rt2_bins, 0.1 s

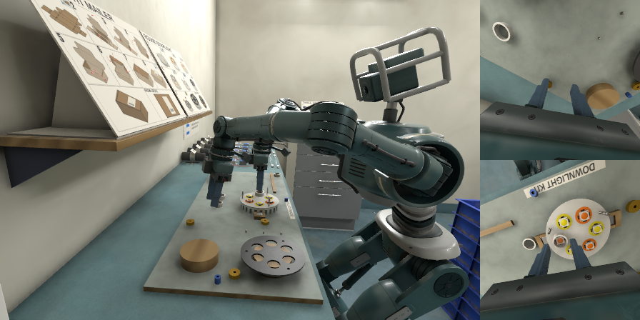R 425 -36 81, 1 0 -100, 9 100 0, 39. L 567 159 100, 17 8 -98, -38 92 1, 42. Base. Camera 455 828 392, 5 -97 -25, -100 -6 3

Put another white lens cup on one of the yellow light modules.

0 128 119 131 128 128 128 165 127 122 128 128 128 126 157 128 128 128
